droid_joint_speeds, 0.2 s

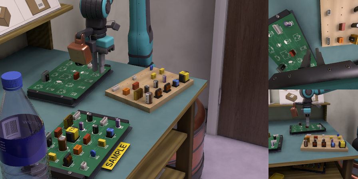R joints -20 -3 106 0 77 18, 588 190 929, 0 -1 -100, -4 100 -1, 17. Camera 1655 1109 1582, -72 -52 -46, -58 82 -2

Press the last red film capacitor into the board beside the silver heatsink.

[-0.38, 0.01, 0.04, 0.02, -0.03, 0.50, 0.85]
